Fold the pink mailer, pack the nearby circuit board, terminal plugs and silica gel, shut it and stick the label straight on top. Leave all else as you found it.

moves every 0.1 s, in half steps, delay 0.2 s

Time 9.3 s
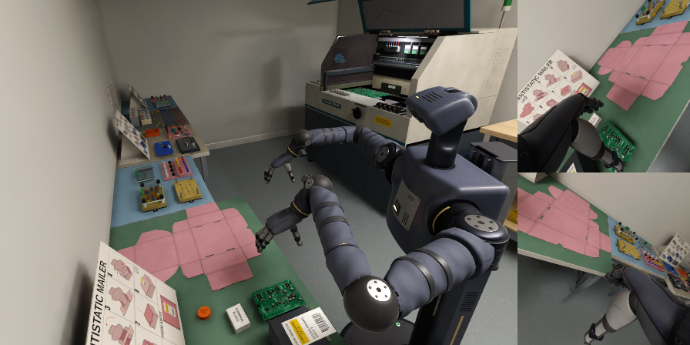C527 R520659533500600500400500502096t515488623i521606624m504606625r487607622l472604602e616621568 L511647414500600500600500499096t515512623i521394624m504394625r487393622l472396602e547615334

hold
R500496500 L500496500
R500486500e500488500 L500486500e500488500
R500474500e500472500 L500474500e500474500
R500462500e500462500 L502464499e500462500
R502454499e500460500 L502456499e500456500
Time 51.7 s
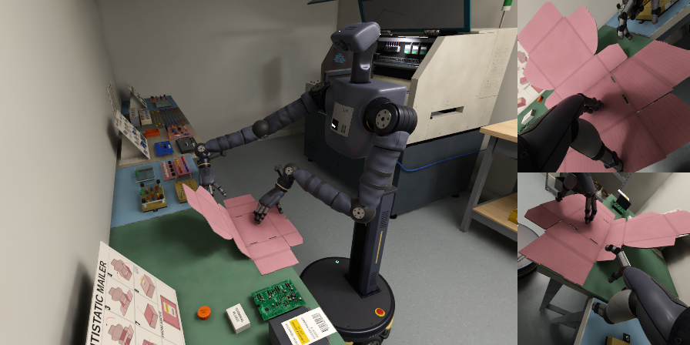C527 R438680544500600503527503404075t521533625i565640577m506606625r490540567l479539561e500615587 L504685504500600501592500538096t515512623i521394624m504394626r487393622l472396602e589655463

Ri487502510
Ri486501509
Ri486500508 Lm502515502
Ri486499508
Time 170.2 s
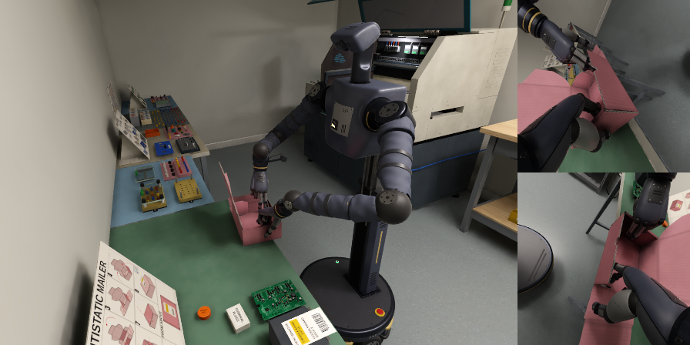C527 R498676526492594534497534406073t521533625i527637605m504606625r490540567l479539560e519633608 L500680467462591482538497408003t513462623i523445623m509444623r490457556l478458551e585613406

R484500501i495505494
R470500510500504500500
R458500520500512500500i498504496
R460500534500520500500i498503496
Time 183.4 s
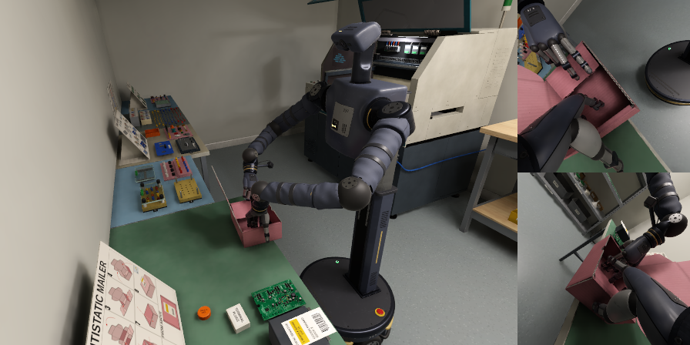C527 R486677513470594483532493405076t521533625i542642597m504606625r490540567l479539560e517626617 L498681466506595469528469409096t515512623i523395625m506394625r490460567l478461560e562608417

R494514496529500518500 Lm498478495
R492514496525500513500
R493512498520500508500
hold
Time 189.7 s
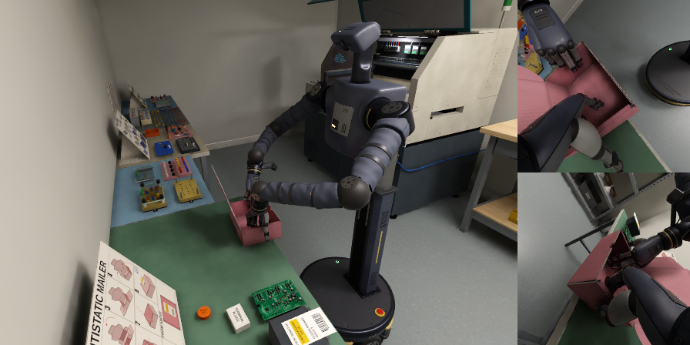C527 R485678513460591490532503405003t515534623i524552624m506552623r490541557l479540552e517626615 L498680467506595470528469409096t515512623i523395625m505393625r490460566l478461560e562608417

R497544499
R497546499
R497546499 Lm502491500
hold
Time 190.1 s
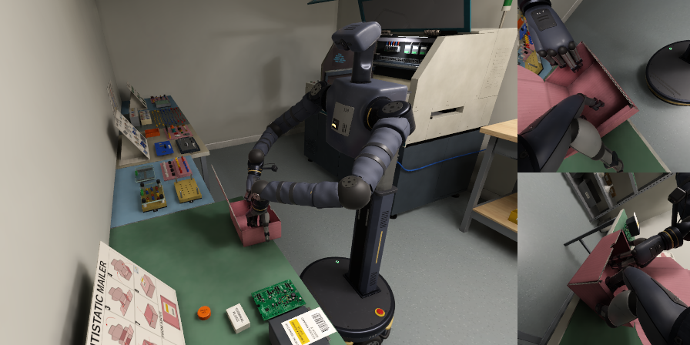C527 R485679513459591489531503405003t514533623i522551623m507551621r490542556l478541551e517627615 L498680467506595469528469409096t515512623i523395625m505393625r490460566l478461560e562608417

Lm503492500
Lm503492499
hold
Lm503492499
R496542501
Lm503492499
R496540501t507536483i498487494m498490496r500501499l500501500 L502520493t500492502i500509501m501507500
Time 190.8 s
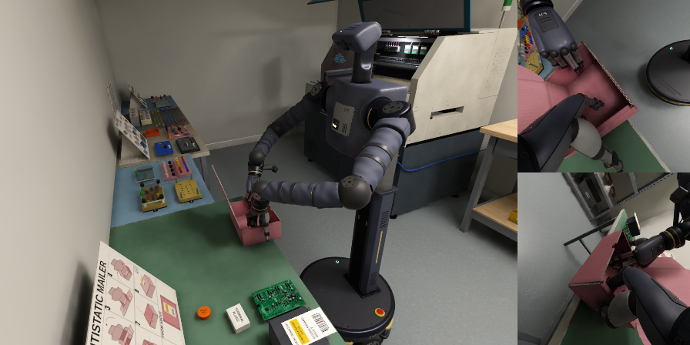C527 R485679513459590489531503405003t513532623i522550623m507550620r490542556l478541551e517627615 L498680467506595469529469409096t515512623i523395625m506393625r490460566l478461560e562608417

R496534501t506533485i498489495m498492497 L503510495t500488502i500513501m501512500
R496526501t506531486i498490495m499493497 L503490495t500489501i500512500m501513500
R496516499t506529488i499490496m500493497 L498464494t500489499i501510499m501513500
R496508499t506528489 L501440497t500491499i501511500m500512500
R496504499t505527489i500490496m500494497 L509428503t500489500i500512500m500512500e500460481
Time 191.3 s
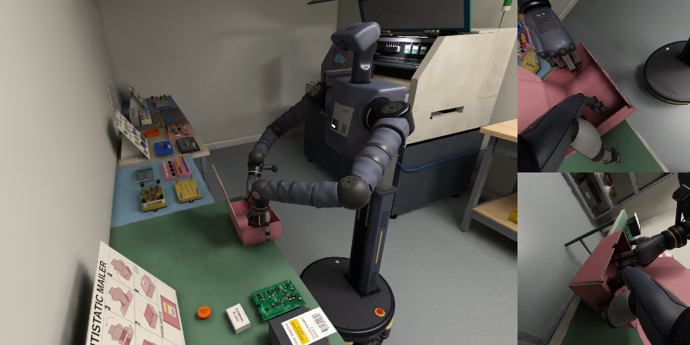C527 R485679513460591490532503405004t513533623i521551623m506551621r490543556l478542551e517627615 L499677466508594467527466410076t515499625i523410625m506406625r490460566l478461560e562606416

R498504501t504526490 L512424505500498500500t500486500i500512500m500512500
L512426505503494501500t500488500i500506500m500512500
Rt504525490 L509434503506486504500t500490500i500505500m500510500
R500506500 L508446499509478508500t500498500i500504500m500505500
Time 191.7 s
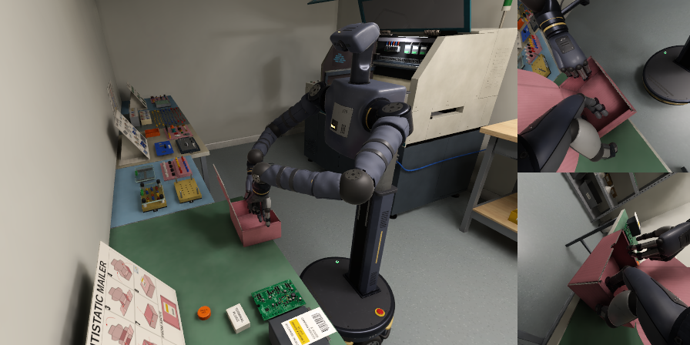C527 R485678513461591490532503405004t514533623i524551624m506552622r490543556l478542551e517627615 L501660467508594468529467410046t515484624i524424625m506422625r490460566l478461560e563599412

R500510500 L506454500513472513500t500498500i500503500m500503500
R500518500m499494497 L504458499513470513500t500498500i500502500m500502500l501500499
R500524500 L502458499513468513500t501488498i499506499m500506499r500500498l501499498
R501530502 L502460499513468513500t500496500i500502500m500502500r501500500l501500500
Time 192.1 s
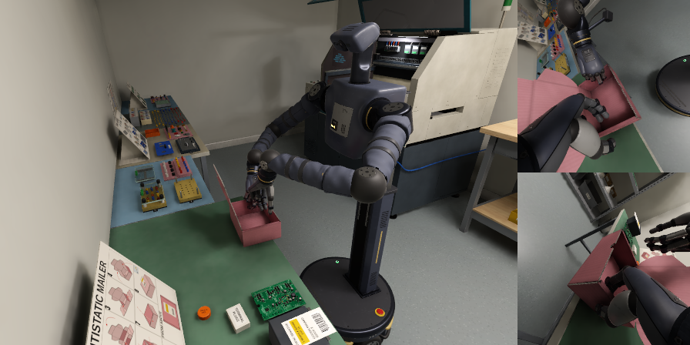C527 R485679513460591490532503405004t514533623i524551624m506552621r490543556l478542551e517627615 L503649468505597477549477416037t515480624i524428625m506428625r490460566l478461560e570596406

R501532502i497492496 L502460499513470515500t500502500i500499500m500498500r500500501l500500501
L499460498515470514500l500500501e534486481
R499530503 L499460498514470512500
L499462498513470513500i500499500
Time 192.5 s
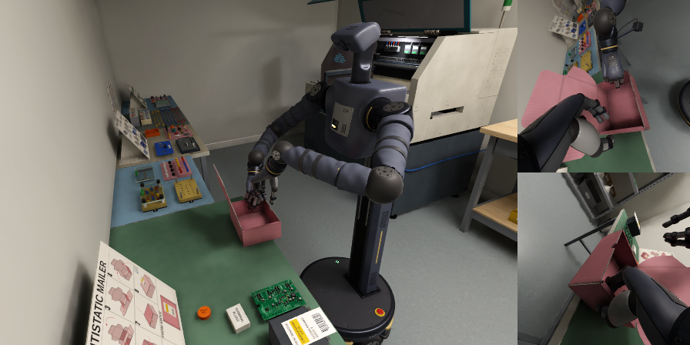C527 R485679513460591489531503405004t513533623i523551623m506551621r490543556l478542551e517627615 L504639468499599487569492428034t515477624i524429625m506428625r490460566l479461560e577593402

L495462497513468513500
L487460498512468511500
L470462499509468510500
L450464501507466508500
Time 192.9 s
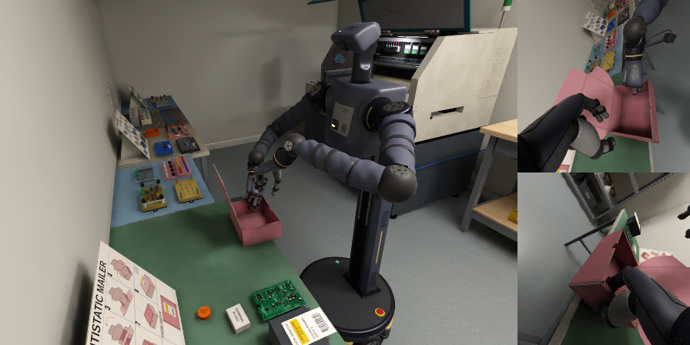C527 R485679513460591489532503405004t512533623i522551623m506551621r490543556l478542551e517627615 L503630469491599495584505447036t515479624i524428625m506427625r490460566l479461560e582592399

L435464502507464508500
L431464501505464509500
L431464501504466507500
L431462501504466507500
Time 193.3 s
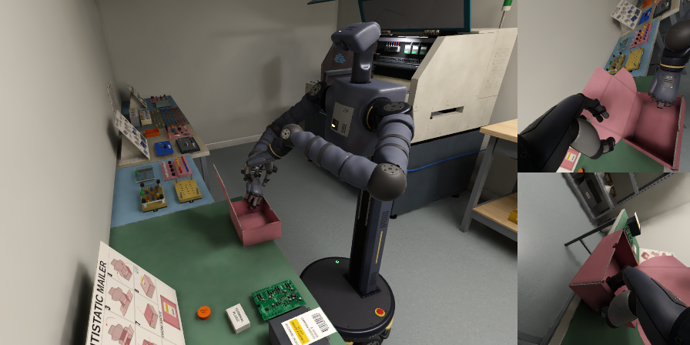C527 R485679513460591489532503405004t513533623i522551623m506551621r490543556l478542551e517627615 L491621469485599497595514471036t515479624i524428625m506427625r490460566l479461560e573592403

L432464503505464509500
L432464503505464509500e446486534
L433464501505466509500e448480536
L433464501504466507500
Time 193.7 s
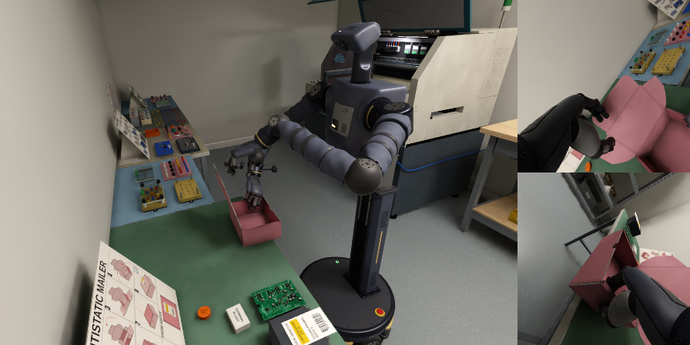C527 R485679513460591489532503405004t512533623i522551623m506551621r490543556l478542551e517627615 L477612470480598496598520498036t515479624i524428625m506427625r490460566l479461560e561590411

L435474500504470507500
L441490498504476505500
L454506494501486504500
L468516491
